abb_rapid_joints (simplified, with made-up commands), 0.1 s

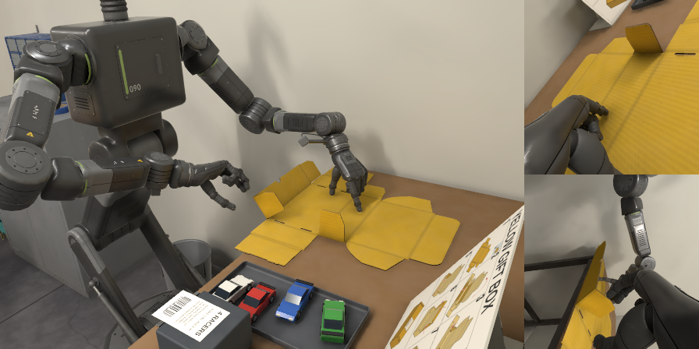R joints 59 44 -107 124 -26 -27 37, 341 9 892, 66 31 -68, -15 95 29, 55, tips 15 12 124, 24 82 125, 6 82 125, -10 40 67, -21 39 60. L joints 24 29 -17 83 44 -63 -19, 528 261 813, 1 0 -100, -88 47 -1, 72, tips 21 13 122, 14 -106 124, 6 -43 75, -10 -40 66, -21 -39 60. Torso joints 357. Base. Camera 970 -731 1390, -54 73 -41, 82 57 -5
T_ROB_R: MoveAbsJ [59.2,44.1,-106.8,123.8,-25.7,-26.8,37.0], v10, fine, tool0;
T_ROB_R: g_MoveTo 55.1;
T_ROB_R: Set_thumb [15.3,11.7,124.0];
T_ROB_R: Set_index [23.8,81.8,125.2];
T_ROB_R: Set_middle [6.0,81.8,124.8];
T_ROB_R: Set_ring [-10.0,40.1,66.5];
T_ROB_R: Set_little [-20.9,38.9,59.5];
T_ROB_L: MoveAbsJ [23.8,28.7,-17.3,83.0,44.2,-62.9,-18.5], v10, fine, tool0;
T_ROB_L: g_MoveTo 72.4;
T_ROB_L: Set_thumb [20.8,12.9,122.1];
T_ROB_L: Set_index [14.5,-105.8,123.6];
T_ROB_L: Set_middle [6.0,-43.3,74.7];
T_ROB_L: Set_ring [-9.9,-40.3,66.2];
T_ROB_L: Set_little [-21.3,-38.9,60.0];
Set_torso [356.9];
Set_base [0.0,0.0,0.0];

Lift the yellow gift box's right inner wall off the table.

T_ROB_R: MoveAbsJ [53.3,43.0,-108.3,124.4,-31.3,-39.9,32.2], v300, fine, tool0;
T_ROB_R: g_MoveTo 55.3;
T_ROB_R: Set_thumb [15.6,10.9,124.1];
T_ROB_R: Set_index [23.7,81.2,125.2];
T_ROB_R: Set_middle [5.9,81.3,124.8];
T_ROB_R: Set_ring [-10.1,40.3,66.1];
T_ROB_R: Set_little [-20.5,38.9,59.3];
T_ROB_L: MoveAbsJ [23.1,28.4,-17.2,82.2,44.5,-61.1,-19.5], v50, fine, tool0;
T_ROB_L: g_MoveTo 58.1;
T_ROB_L: Set_thumb [18.0,8.6,122.3];
T_ROB_L: Set_index [14.7,-105.9,123.7];
T_ROB_L: Set_middle [6.0,-43.8,74.7];
T_ROB_L: Set_ring [-10.0,-40.4,66.2];
T_ROB_L: Set_little [-21.0,-39.0,60.6];
Set_torso [355.3];
Set_base [0.1,0.0,0.0];
